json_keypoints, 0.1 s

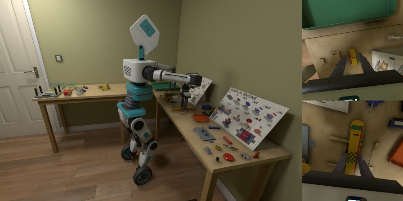R 389 -255 20, 0 0 -100, -22 -98 0, 43. L 583 176 59, 0 0 -100, 96 -29 0, 50. Base. Camera -490 -1144 563, 47 81 -36, 87 -50 2
{"right": {"points": [389.2, -255.0, 140.3, 396.3, -224.0, 20.4, 382.3, -285.6, 20.3]}, "left": {"points": [583.3, 175.8, 178.9, 616.5, 166.2, 58.8, 549.8, 186.7, 59.0]}, "base": [0.0, 0.0, 0.000]}

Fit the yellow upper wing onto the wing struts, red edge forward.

{"right": {"points": [389.2, -255.0, 154.3, 395.4, -228.2, 34.4, 383.2, -281.5, 34.3]}, "left": {"points": [583.3, 175.9, 178.9, 616.5, 166.2, 58.8, 549.8, 186.7, 59.0]}}
